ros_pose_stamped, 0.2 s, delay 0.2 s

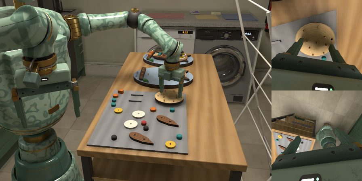R 481 -283 267, 0 0 -100, -65 -76 0, 110. L 534 354 51, 0 0 -100, 100 -10 0, 83. Base. Camera 912 -630 594, -44 77 -45, 87 49 -2
right_pose: {position: {x: 0.4813, y: -0.2834, z: 0.2672}, orientation: {x: -0.939, y: 0.344, z: -0.002, w: 0.001}}
right_gripper: {position: 0.1100}
left_pose: {position: {x: 0.5339, y: 0.3542, z: 0.0508}, orientation: {x: 0.741, y: 0.671, z: 0.001, w: 0.001}}
left_gripper: {position: 0.0834}
base: {forward: 0.0000, left: 0.0000, turn_left: 0.000}

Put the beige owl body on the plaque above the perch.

right_pose: {position: {x: 0.4811, y: -0.2835, z: 0.2673}, orientation: {x: -0.939, y: 0.344, z: -0.002, w: 0.001}}
left_pose: {position: {x: 0.5344, y: 0.3541, z: 0.0419}, orientation: {x: 0.739, y: 0.673, z: -0.001, w: 0.003}}
left_gripper: {position: 0.0391}
base: {forward: -0.0001, left: 0.0000, turn_left: 0.000}
